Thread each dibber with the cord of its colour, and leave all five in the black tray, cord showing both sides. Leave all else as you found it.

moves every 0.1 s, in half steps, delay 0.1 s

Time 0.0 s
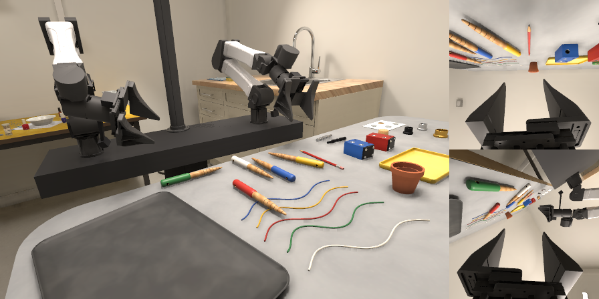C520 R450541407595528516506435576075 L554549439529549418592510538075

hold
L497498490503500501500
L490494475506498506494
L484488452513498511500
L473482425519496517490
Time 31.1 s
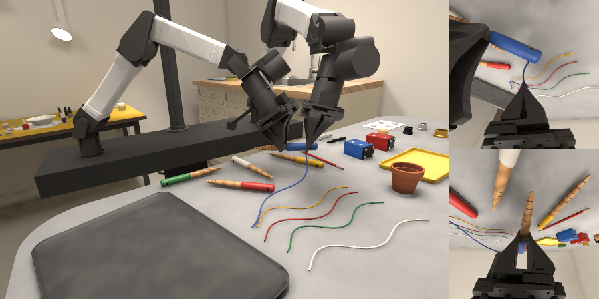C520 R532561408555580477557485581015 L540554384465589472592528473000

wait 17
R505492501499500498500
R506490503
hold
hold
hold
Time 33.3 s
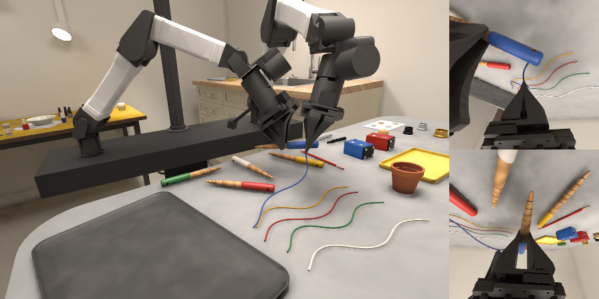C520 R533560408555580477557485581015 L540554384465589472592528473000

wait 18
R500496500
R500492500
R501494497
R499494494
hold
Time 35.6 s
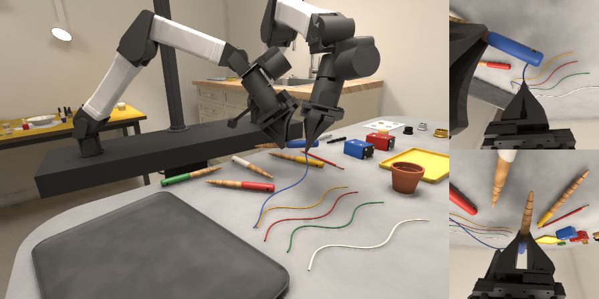C520 R533559408555580476557484581015 L540554384465589472592528473000

R498496497
R497496495
R497496495499500498500
R496496493
R496498493
R496498493
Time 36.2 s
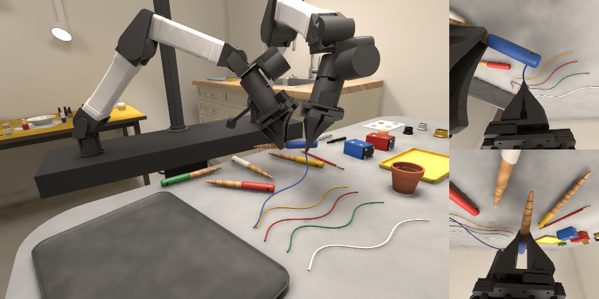C520 R532559407555580476557485580015 L540554384465589472592528473000

R492498491
R489496485
R486496480
R486496476
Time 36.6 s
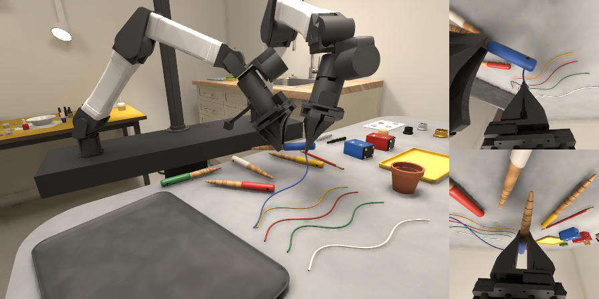C520 R530559405555580476558485580015 L540554384465589472592528473000

R487496473
R489496469
R493494472
R497494479
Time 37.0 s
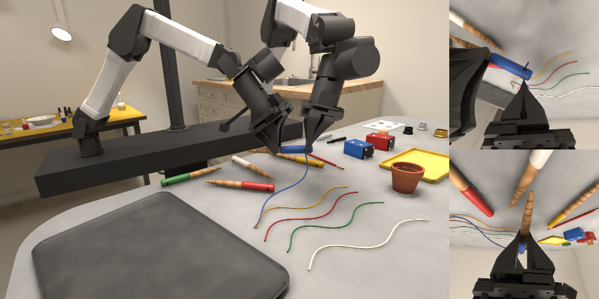C520 R527560400555580476558485580015 L540554384465589472592528473000

hold
hold
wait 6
R503494498 L499502503503498501510
L499502503503498501509
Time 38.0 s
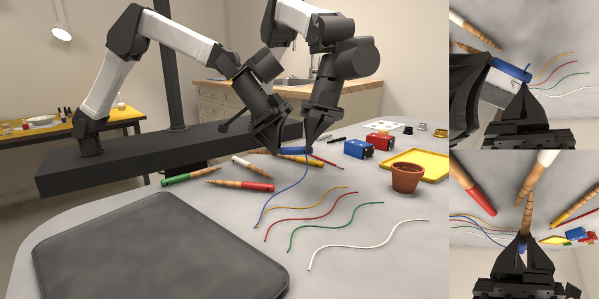C520 R526560398555580476557485581015 L540554384465589471592528473000

L503502501
L503498501
L498490501501500497500
L499482503499502498500
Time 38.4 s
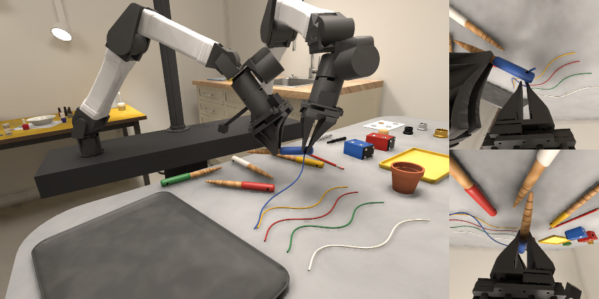C520 R527560398555580477557484581015 L539553384464589472592529474008

L499474505497504499508
L502474511494512501500
L508482521489520504512
L510488529484528509500
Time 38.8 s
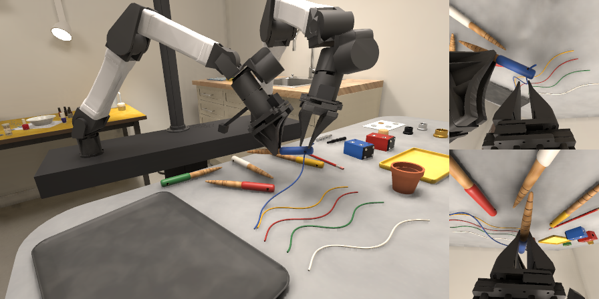C520 R527559398555580477557484581015 L539550385464589471591528471016

L513494534483530510504
L512494530482528508500
L510496522485522506500
L507496512490514503500
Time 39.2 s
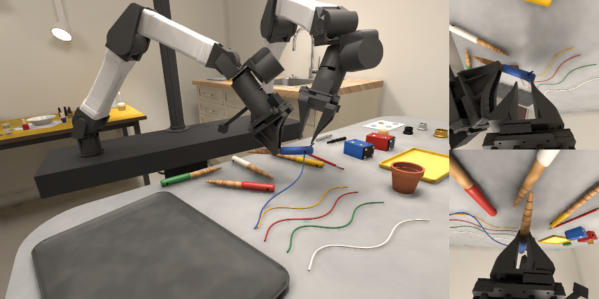C520 R527559398555580477557484581015 L542549390454584470583529452026

hold
hold
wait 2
L503504501
L507510500
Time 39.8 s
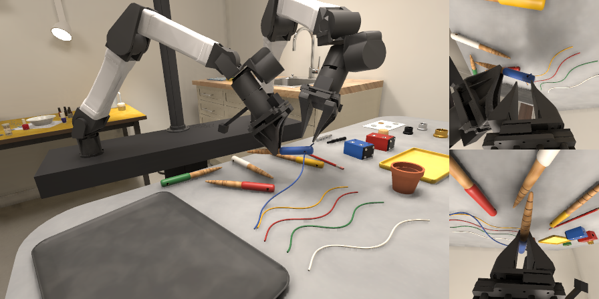C520 R527559398555580477557484581015 L543549392451582470580528447026

L507518500
L505524501
L503526501
L500522500
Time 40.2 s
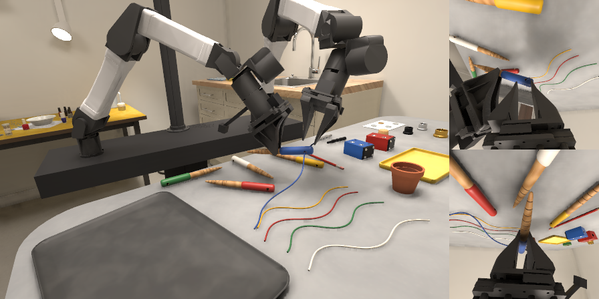C520 R527559398555580477557484581015 L544551392451582470580528447026

L497514499
hold
hold
L499502498499500503474
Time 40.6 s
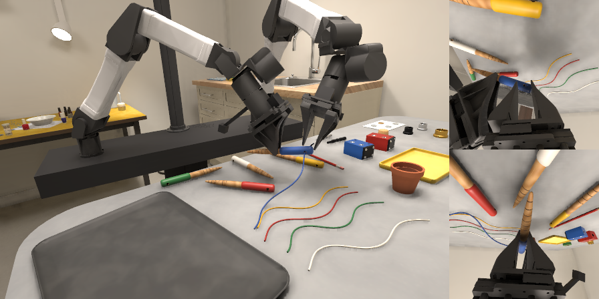C520 R527559398555580477557484581015 L544554392451582470580528447026

hold
hold
L499500498498502501500
hold
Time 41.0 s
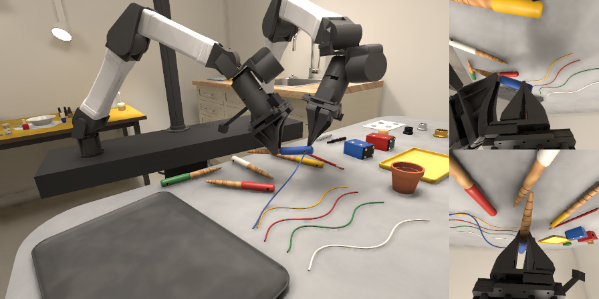C520 R527559398555580477557484581015 L544554392451582470580528447000

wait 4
R498494492 L503500505
R494492485 L509498511
R485492474 L516496523
R480490465 L522492534
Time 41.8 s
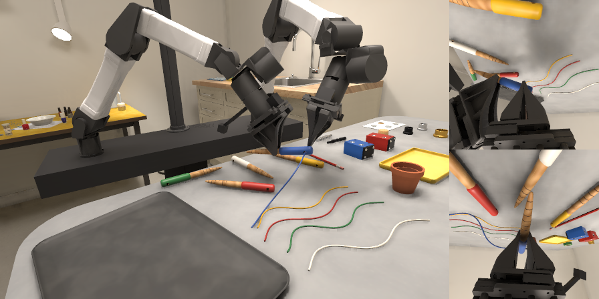C520 R526559397555580476557484580015 L545554393450582470579528446000

R477490460 L524490542
R476490458 L525490543
R475490457 L527488542
R478490457 L526490541
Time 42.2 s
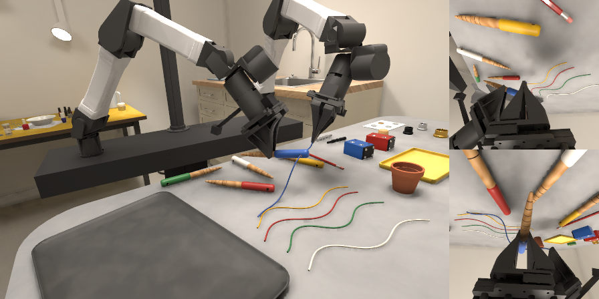C520 R521558391555580476558485580015 L549553400451582470580528446000

R483492466 L520490530
R489494476 L513494523
R495494487
hold
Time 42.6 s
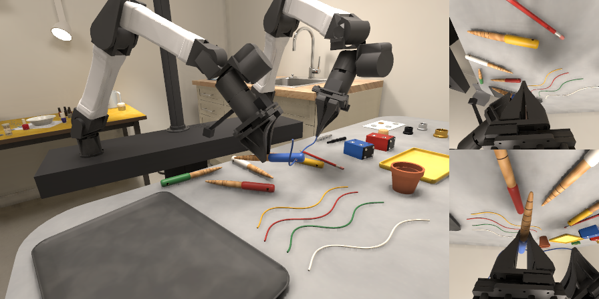C520 R517558384555580476557485580015 L554552406451582470580528446000

hold
R503496498 L498496501
hold
hold
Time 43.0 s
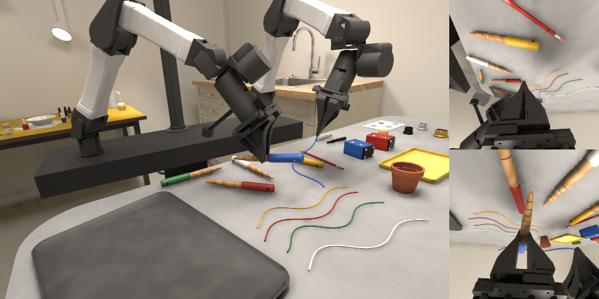C520 R517558383555580476558485580015 L554551406451582470580528447000

hold
hold
hold
hold
